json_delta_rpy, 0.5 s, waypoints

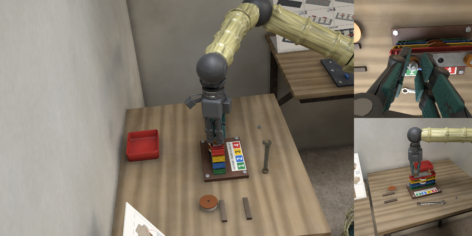R 760 -91 141, 1 0 -100, -53 -85 0, 19. Camera 1057 947 951, -14 -82 -56, -96 24 -11

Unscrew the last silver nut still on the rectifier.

{"arm": {"position": {"x": -0.5, "y": 0.4, "z": -0.2}, "rotation": {"roll": 0.5, "pitch": 0.1, "yaw": -39.4}}}
